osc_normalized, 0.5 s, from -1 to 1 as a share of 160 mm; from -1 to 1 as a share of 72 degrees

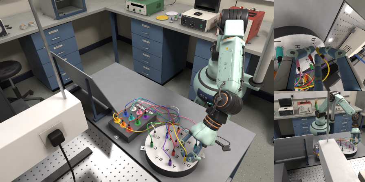R 624 209 91, 57 -16 -80, 79 -18 59, 14, tips 0 -23 147, 11 1 143, -11 0 143. Base. Camera 1043 399 766, -53 -57 -63, -70 71 -4

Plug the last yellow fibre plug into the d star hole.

[-0.014, 0.007, -0.042, 0.000, 0.000, 0.000, 1.00, 0.000, 0.000, 0.000, 0.000, 0.000, 0.000, 0.000, 0.000, 0.000, 0.000, 0.000, 0.000]
